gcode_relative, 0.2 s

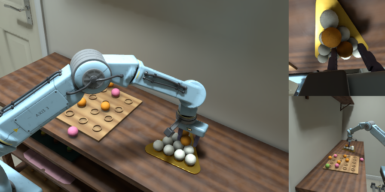R 558 -407 62, 1 0 -100, 5 -100 0, 48. Base. Camera -147 -617 758, 71 38 -59, 52 -85 8

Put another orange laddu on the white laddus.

G91 G1 X-0.5 Y3.3 Z17.6
